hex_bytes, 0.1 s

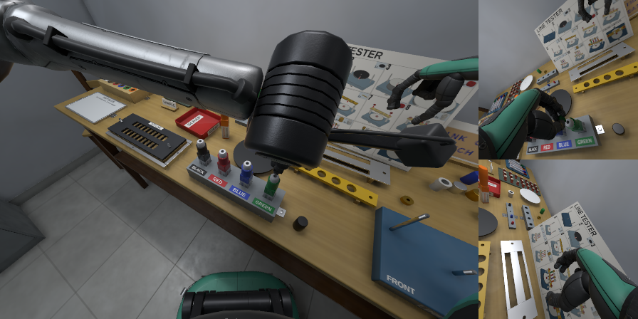R 404 226 332, 0 100 0, -23 0 97, 47, tips 15 16 124, 24 77 125, 6 78 125, -10 40 66, -22 39 60. L 79 255 188, 0 100 0, -27 0 -96, 1, tips 15 -40 124, 24 -58 125, 6 -55 124, -10 -43 56, -22 -42 51. Base. Camera 427, 0 78 63, 100 -1 0

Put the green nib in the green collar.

80080080080080080082D8008008008008008008008008008008008008008008007FA80381F808850801FFF800800800800800800800800800800800800800800800800800800
